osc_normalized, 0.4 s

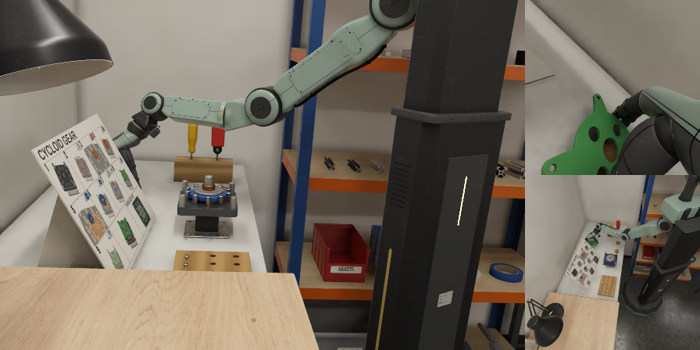R 609 514 29, 0 0 -100, 28 96 0, 115, tips 20 -13 147, 31 124 149, 8 123 150, -14 50 69. Base. Camera -864 949 487, 81 -52 -26, -52 -85 7

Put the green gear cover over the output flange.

[-0.014, -0.030, 0.012, 0.000, 0.000, 0.000, -0.79, 0.000, 0.000, 0.000, 0.000, 0.000, 0.000, 0.000, 0.000, 0.000, 0.000, 0.000, 0.000, 0.000, 0.000, 0.000]
